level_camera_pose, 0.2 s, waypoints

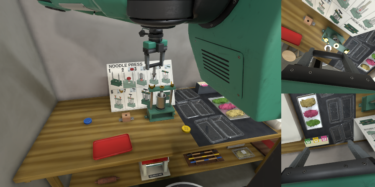R 443 221 854, 0 100 0, -99 0 -17, 110. L 67 246 673, 0 100 1, 85 -1 53, 78. Base. Camera 1346, -1 52 85, 100 2 0
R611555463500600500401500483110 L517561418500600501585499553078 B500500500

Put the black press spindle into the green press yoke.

R611555464 L526565420501600501579498561062
